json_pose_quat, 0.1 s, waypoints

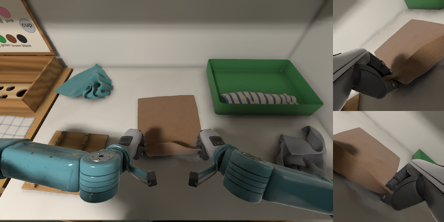R 380 -106 45, 11 11 -99, 99 0 11, 0, tips 15 42 123, 18 58 125, 4 54 123. L 381 82 45, 11 -11 -99, -99 0 -11, 0, tips 18 -44 122, 21 -58 125, 4 -56 124. Base. Head 0 52. Camera 166 0 519, 62 0 -78, 0 -100 0
{"right": {"position": [0.380, -0.106, 0.045], "rotation": [0.001, 0.701, 0.709, 0.077], "gripper": 0.000, "thumb": [0.015, 0.042, 0.123], "index": [0.018, 0.058, 0.125], "middle": [0.004, 0.054, 0.123]}, "left": {"position": [0.381, 0.082, 0.045], "rotation": [0.002, -0.704, 0.706, -0.078], "gripper": 0.000, "thumb": [0.018, -0.044, 0.122], "index": [0.021, -0.058, 0.125], "middle": [0.004, -0.056, 0.124]}, "base": [0.000, 0.000, 0.000], "head": [0.000, 0.901]}

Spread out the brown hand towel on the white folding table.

{"right": {"position": [0.362, -0.106, 0.028], "rotation": [-0.016, 0.703, 0.708, 0.060], "thumb": [0.018, 0.061, 0.114], "index": [0.019, 0.040, 0.118], "middle": [0.004, 0.050, 0.121]}, "left": {"position": [0.363, 0.082, 0.028], "rotation": [-0.015, -0.705, 0.706, -0.061], "thumb": [0.018, -0.063, 0.113], "index": [0.020, -0.042, 0.118], "middle": [0.004, -0.052, 0.121]}, "head": [0.000, 0.909]}
